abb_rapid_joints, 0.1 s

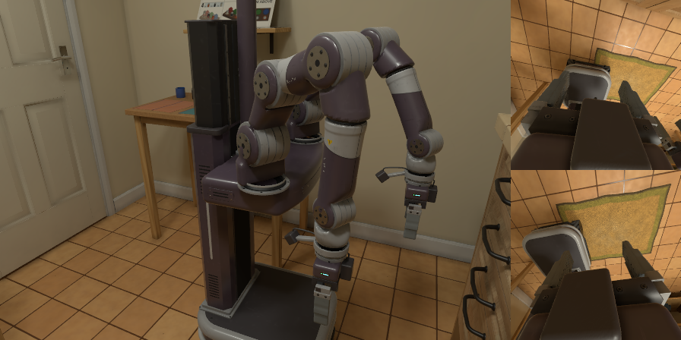R joints 34 25 33 125 0 -4 -33, 258 -323 613, 0 0 -100, 0 -100 0, 94. L joints -31 39 11 99 0 31 31, 412 -27 672, 0 0 -100, 0 -100 0, 94. Torso joints 489. Base. Camera 356 -922 1167, -37 85 -38, 92 39 -2
T_ROB_R: MoveAbsJ [33.8,25.3,32.9,125.4,-0.3,-3.6,-33.5], vmax, fine, tool0;
T_ROB_R: g_MoveTo 94.0;
T_ROB_L: MoveAbsJ [-31.2,39.1,11.0,99.3,0.1,30.6,31.1], vmax, fine, tool0;
T_ROB_L: g_MoveTo 94.0;
Set_torso [489.4];
Set_base [0.0,0.0,0.0];

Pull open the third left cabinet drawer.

T_ROB_R: MoveAbsJ [33.5,25.3,32.9,125.4,0.8,-3.6,-34.3], vmax, fine, tool0;
T_ROB_L: MoveAbsJ [-31.0,39.2,11.0,99.3,0.3,30.6,30.8], vmax, fine, tool0;
Set_base [-25.9,-18.4,-2.3];
